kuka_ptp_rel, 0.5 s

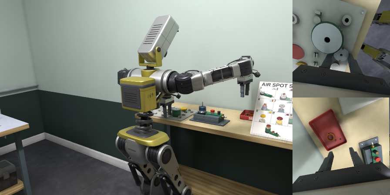R joints 105 44 -105 68 101 -90 -64, 544 -328 153, 0 0 -100, -100 8 0, 50. L joints 84 38 -102 128 77 -80 6, 307 105 13, 0 0 -100, -100 -7 0, 44. Torso joints 405. Base. Camera -975 -908 536, 71 67 -23, 67 -74 -6

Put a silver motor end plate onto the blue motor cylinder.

R: PTP_REL {A1 -0.10, A2 0.03, A3 0.08, A4 0.00, A5 -0.06, A6 0.03, A7 -0.02}
L: PTP_REL {A1 7.20, A2 0.31, A3 5.39, A4 1.90, A5 10.46, A6 -4.24, A7 0.06}
L: GRIP(35.4)
